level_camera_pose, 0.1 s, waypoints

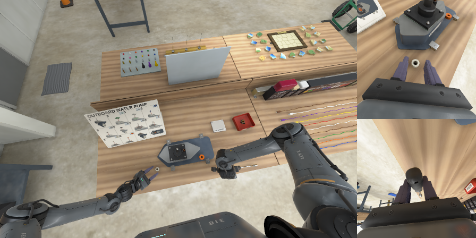R 348 899 3, 48 88 7, -14 0 99, 33. L -162 911 -13, 59 65 49, 64 0 -76, 42. Base. Head -12 69. Camera 966, 0 93 36, 100 0 0
R587725251548588507486500599033 L459728247559565549564500424042 B500500500 E500500

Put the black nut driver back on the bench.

R589735250554583509484500599000 L460728247558565550565500424042 E503500
